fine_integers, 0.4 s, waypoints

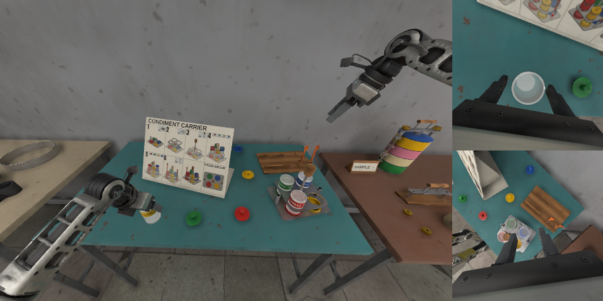R 510 -476 350, 32 26 -91, 69 -72 4, 44. L 495 184 71, 33 -13 -94, -39 -92 0, 80. Base. Camera 125 -20 558, 78 -18 -60, -23 -97 0
50984,-47565,34958,-27415,-11094,-6041,4352,49519,18412,7066,29667,-5985,5400,8001,0,0,0

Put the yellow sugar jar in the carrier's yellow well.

50954,-47501,34886,-27413,-11092,-6042,4352,49519,18412,6666,29700,-5872,5420,5101,48,-38,12
